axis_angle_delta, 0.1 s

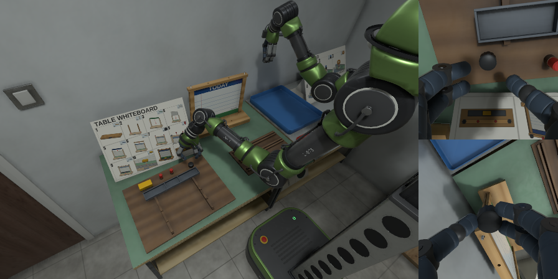R 681 -102 388, 5 0 -100, -92 38 -5, 18, tips 0 -19 145, 12 16 147, -12 17 146. L 537 418 88, 0 1 -100, 17 98 1, 37, tips 0 28 145, 12 -27 146, -12 -27 146. Base. Camera -38 666 874, 58 -36 -73, -51 -86 1

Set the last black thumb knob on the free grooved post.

right position: 0.2 0.4 0.0; rotation: -0.98 0.20 -0.04 0.4; gripper: 0.3; thumb: 0.0 1.2 -0.4; index: 0.0 -1.0 -0.4; middle: 0.0 -1.0 -0.4
left position: 0.1 0.3 -0.2; rotation: -0.99 -0.14 -0.03 0.2; thumb: 0.0 0.0 0.0; index: 0.0 0.0 0.0; middle: 0.0 0.0 0.0
base: 0.0 0.0 0.1
